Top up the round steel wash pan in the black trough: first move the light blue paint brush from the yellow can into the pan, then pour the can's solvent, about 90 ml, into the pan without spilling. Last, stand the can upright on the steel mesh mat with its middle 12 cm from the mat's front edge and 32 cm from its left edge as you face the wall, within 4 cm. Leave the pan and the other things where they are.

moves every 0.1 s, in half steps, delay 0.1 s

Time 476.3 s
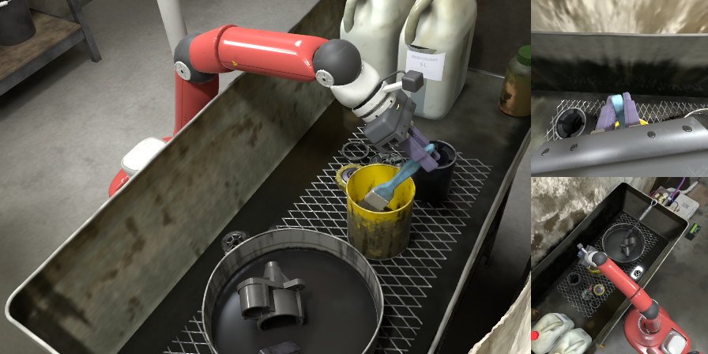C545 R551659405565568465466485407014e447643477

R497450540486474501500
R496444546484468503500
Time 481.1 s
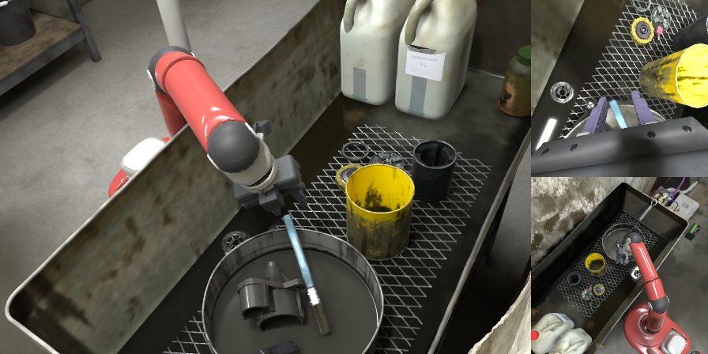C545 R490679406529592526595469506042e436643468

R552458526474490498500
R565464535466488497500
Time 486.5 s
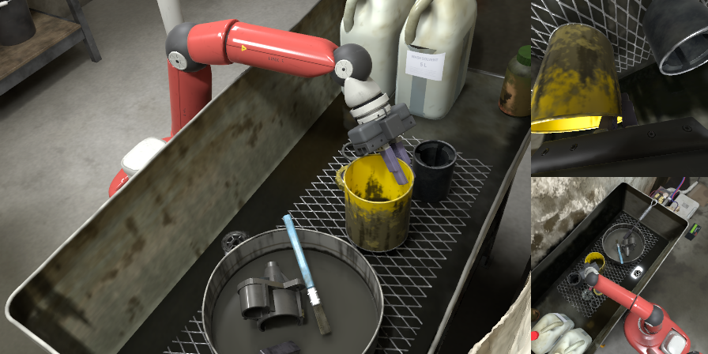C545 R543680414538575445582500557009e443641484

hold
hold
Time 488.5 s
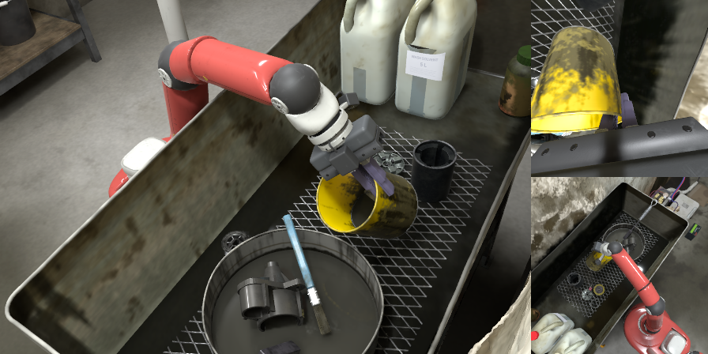C545 R529663390560575472575435487008e440643471

R476484450518520473500
R476486450518520473500
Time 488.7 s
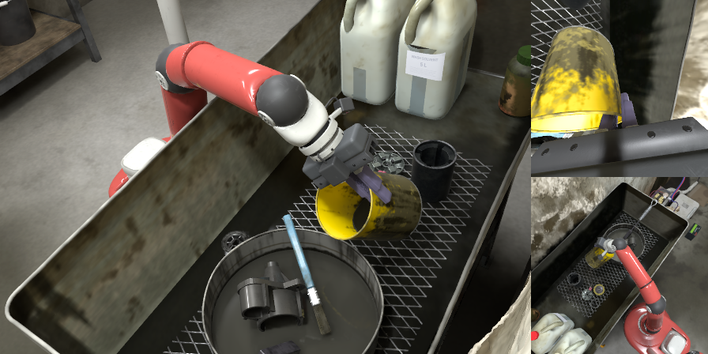C545 R527662385565571473567429477008e438644469

R474488452516520473500
R473488456516518473500
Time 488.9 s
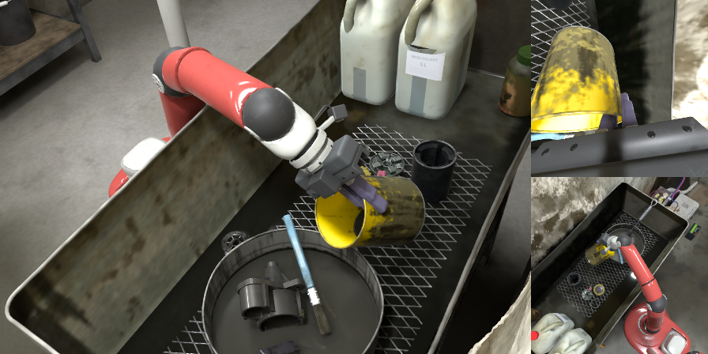C545 R524661380570566472558425468008e437644467

R473484464516514475500
R476482472514512475500
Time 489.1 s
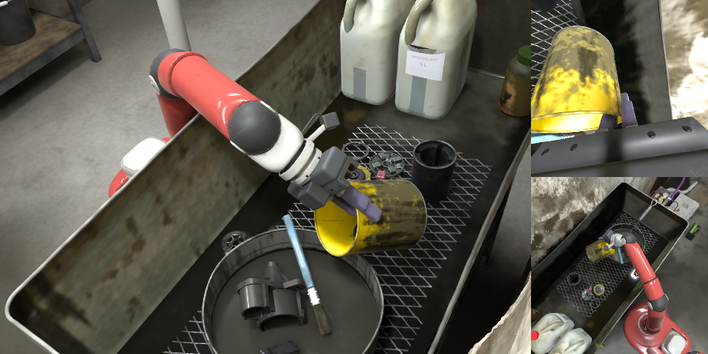C545 R521659376574561472549422461008e436644466

R479482482512508477500
R483482491510504479500
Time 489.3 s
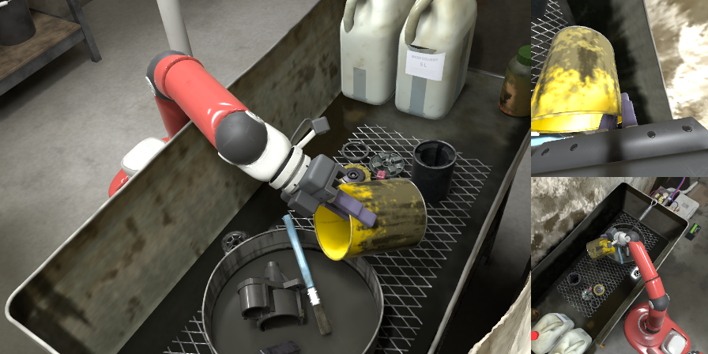C545 R519658373578555472541420456008e434644466

R484484495507502483500
R486486497505502486500
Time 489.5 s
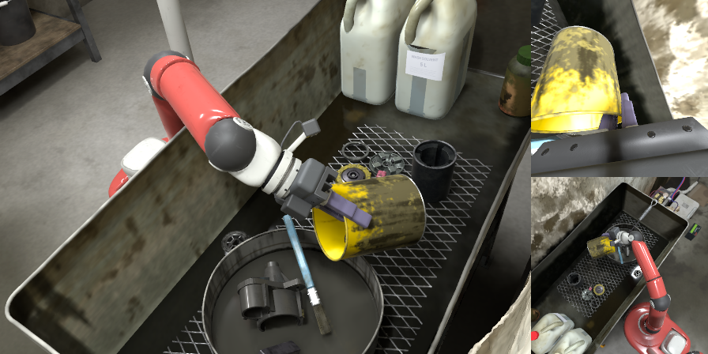C545 R518656372582551472535419453008e433644466

R488488497505500486500
R490488497505500486500
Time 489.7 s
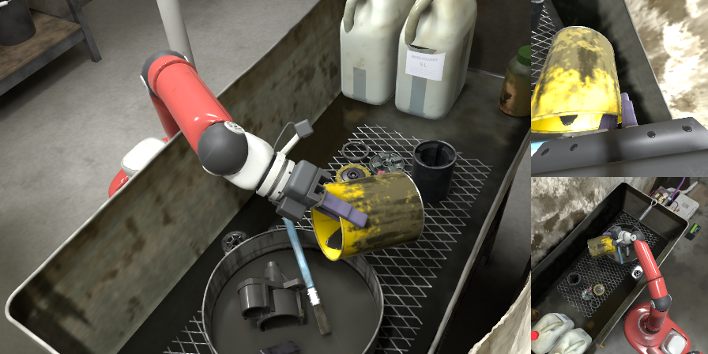C545 R517655372584548473531418452008e432644466

R490490497505502488500
R490488499505502488500
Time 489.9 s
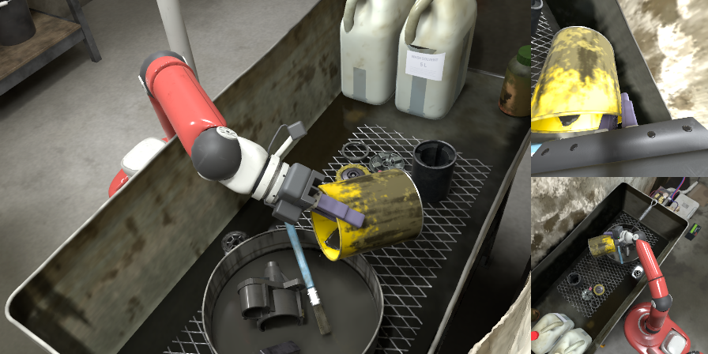C545 R516654371585544473527418450008e431644466

R488488499505502486500
R488490497505500486500
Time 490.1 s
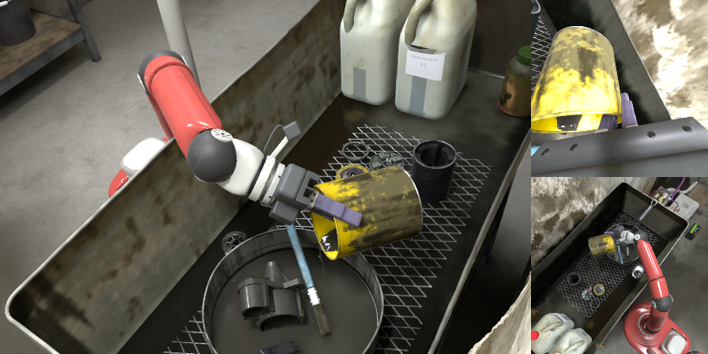C545 R514653371587541473523417449008e431644467

R488490497505500486500
R486490495507502487500
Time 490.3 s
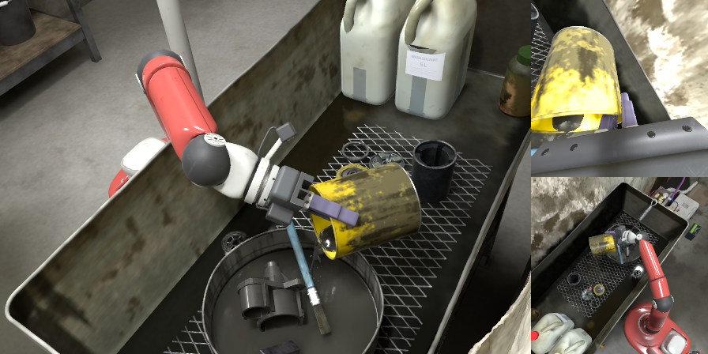C545 R513653371589537474519417447008e430644466

R484486497507502485500
R482486497507502483500
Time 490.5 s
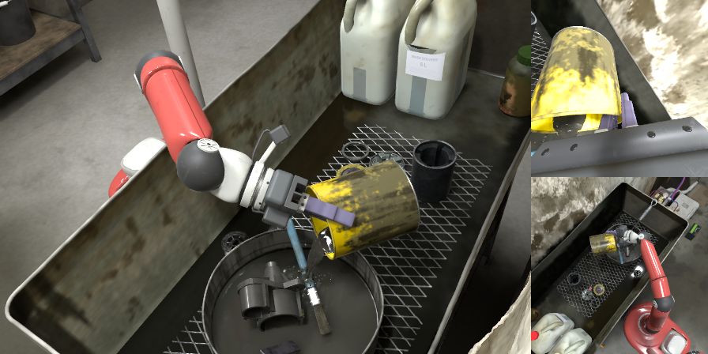C545 R512651370591533474514418445008e429643467

R484488497505502482500
R486490495505502482500
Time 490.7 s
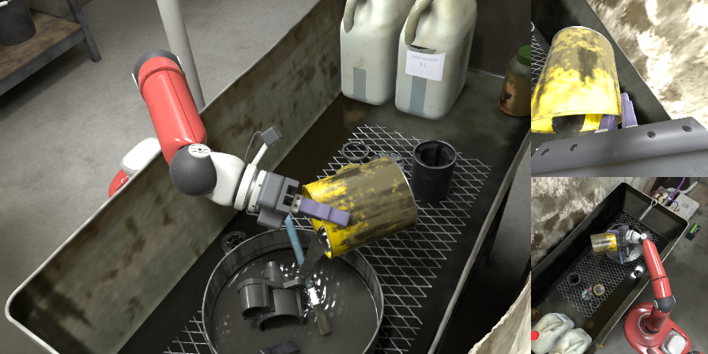C545 R510650370592528474509418443008e428643467

R490492497505500488500
R492496499502500494500
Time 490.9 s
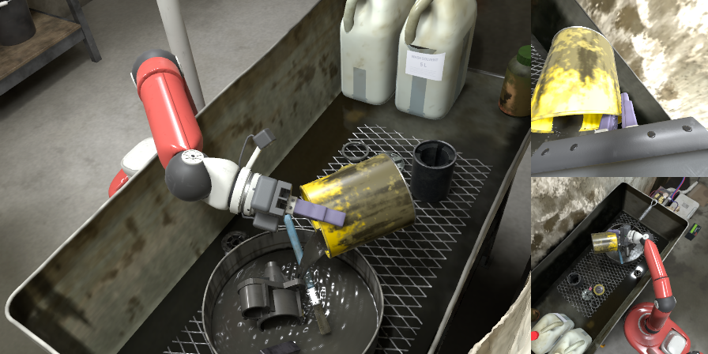C545 R509650369594524474505419442008e427643467

hold
R500496504500500498500
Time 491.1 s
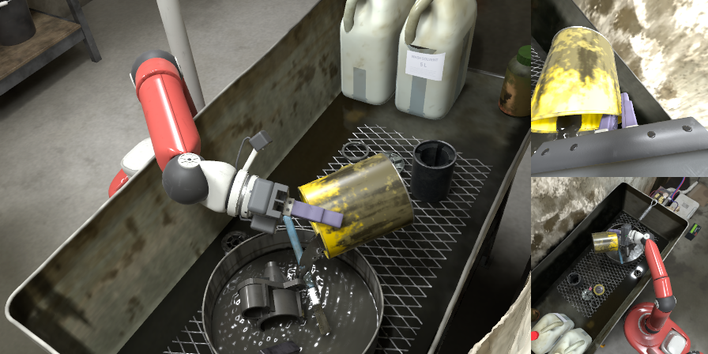C545 R509650369594523474504419442008e427643467

hold
R500498502
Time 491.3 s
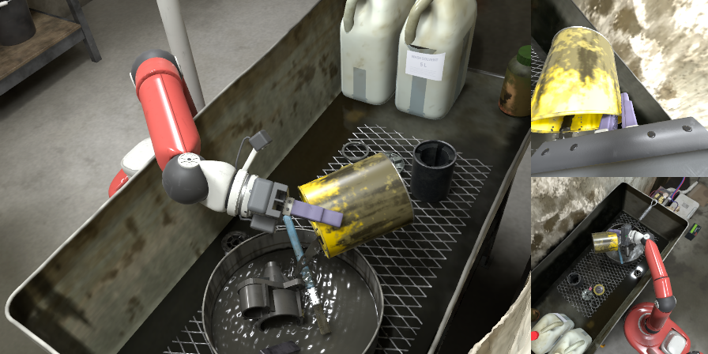C545 R509650369594523474504419442008e427643467

hold
hold
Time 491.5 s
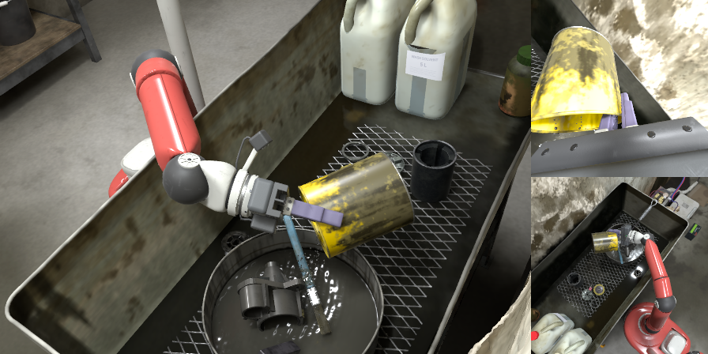C545 R509650369594523474504419442008e427643467

hold
hold
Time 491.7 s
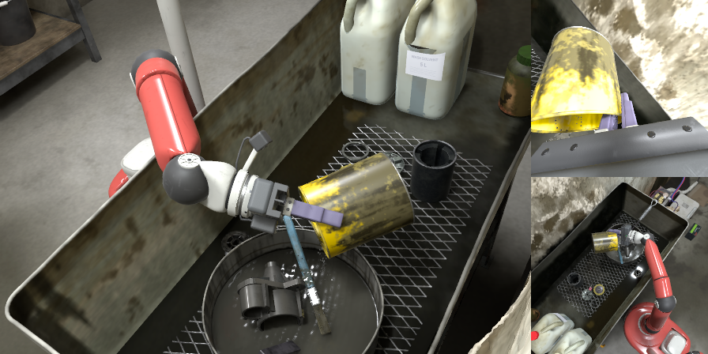C545 R509650369594523474504419442008e427643467

R500498504
hold
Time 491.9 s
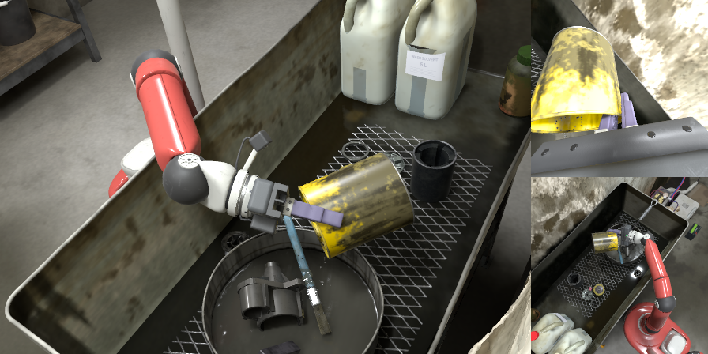C545 R509650369594523474504419442008e427643467

R502496504
hold
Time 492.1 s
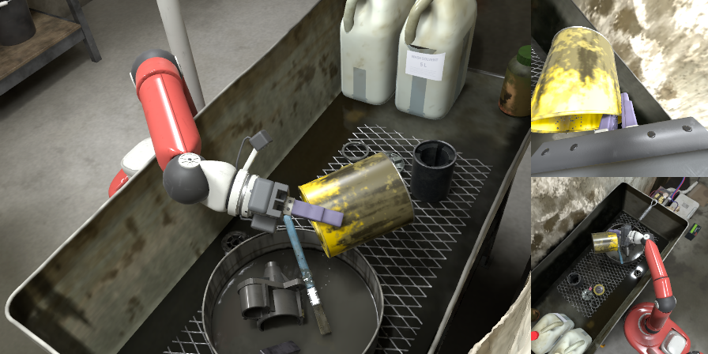C545 R509650369594523474504419442008e427643467

hold
R498498502
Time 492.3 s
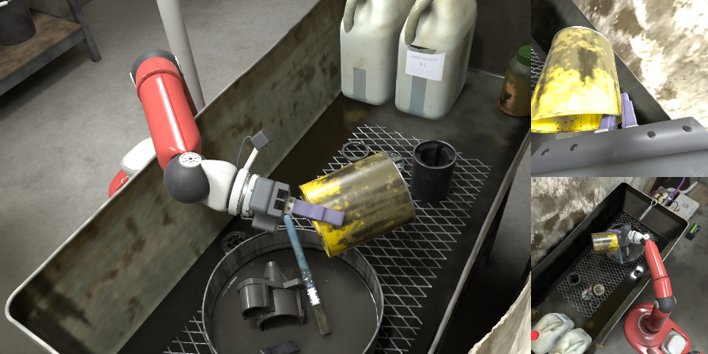C545 R509650369594523474504419442008e427643467

hold
R504500504498500504500
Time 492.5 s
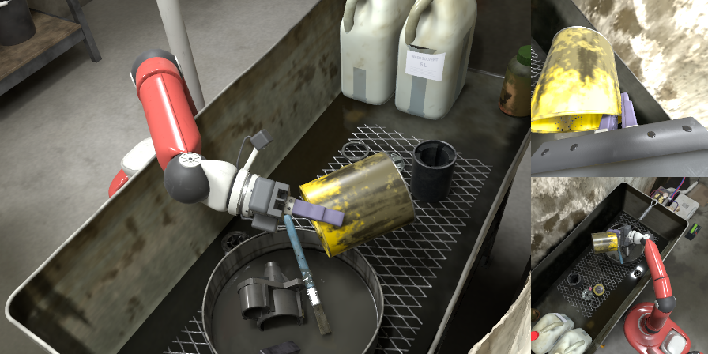C545 R509650369594523474504419442008e427643467

R509504507495500512500
R519508512492498521500
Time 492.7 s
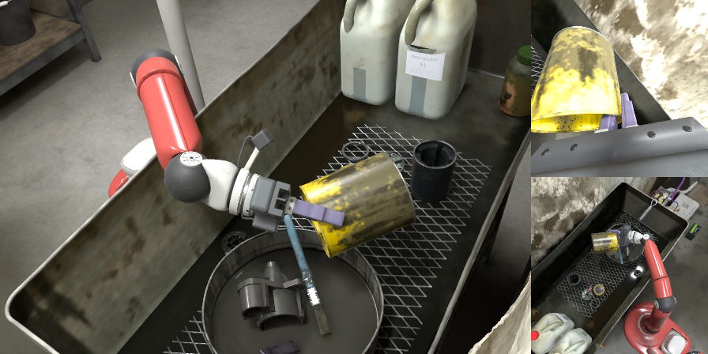C545 R510650370593526474507418443008e428643467

R523512514490498529500
R527516514489496533500
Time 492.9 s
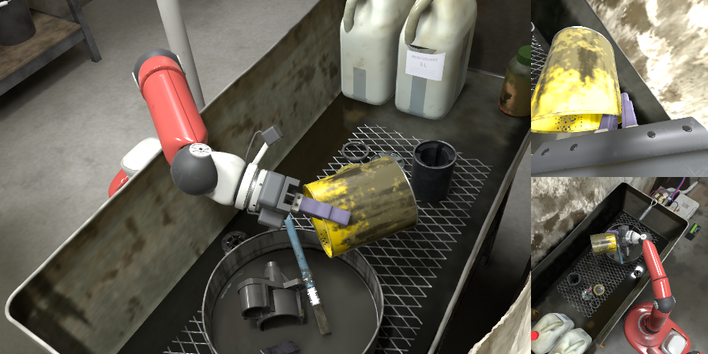C545 R513652371590535474516417446008e429643467

R527516516487496533500
R526518524487496535500
